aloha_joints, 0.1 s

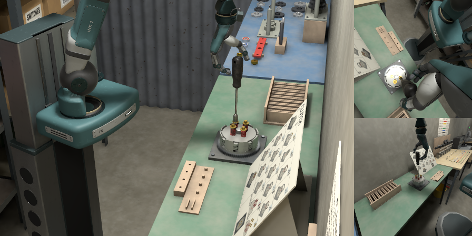R joints -44 12 98 70 -170, 420 321 301, 49 34 -80, -66 -46 -60, 54, tips 15 13 124, 24 81 125, 7 82 125. Torso joints 663. Base. Camera 1182 -1097 1041, -50 71 -50, 83 56 -2
[-0.772, 0.205, 1.713, 1.227, -2.974, 0.56, 0.015, 0.013, 0.124, 0.024, 0.081, 0.125, 0.007, 0.082, 0.125, 0.663, 0.000, 0.000, 0.000]

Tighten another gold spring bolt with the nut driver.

[-0.770, 0.206, 1.711, 1.228, -2.981, 0.56, 0.016, 0.012, 0.124, 0.024, 0.080, 0.125, 0.007, 0.082, 0.125, 0.663, 0.000, 0.000, 0.000]
